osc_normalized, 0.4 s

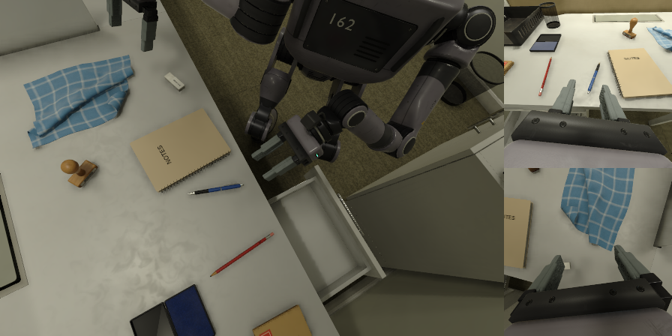R 308 -520 379, 39 -18 -90, -36 -93 3, 94. L 515 -115 355, 65 -59 -48, -73 -66 -18, 46. Camera 706 -146 848, -34 1 -94, -30 95 12

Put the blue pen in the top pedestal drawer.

[-0.001, -0.001, 0.000, 0.000, 0.000, 0.000, -1.00, 0.285, -0.359, -0.225, -0.069, 0.192, -0.247, 0.02]
